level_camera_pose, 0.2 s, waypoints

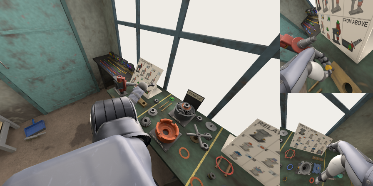R 480 222 -68, 0 100 0, 93 0 38, 96, tips 15 -12 123, 21 106 124, 4 106 125, -13 107 122, -28 104 102. L -9 623 632, 0 100 0, 40 0 -91, 11, tips 15 -31 124, 24 -57 125, 6 -57 125, -9 -40 65, -21 -39 59. Base. Head 68 43. Camera 695, 0 68 73, 100 0 0
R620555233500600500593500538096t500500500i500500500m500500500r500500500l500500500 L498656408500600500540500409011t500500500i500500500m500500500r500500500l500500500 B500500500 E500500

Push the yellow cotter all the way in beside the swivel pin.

L498656408500600500540500409000t502478493i498510497m499510496r500500497l500500498
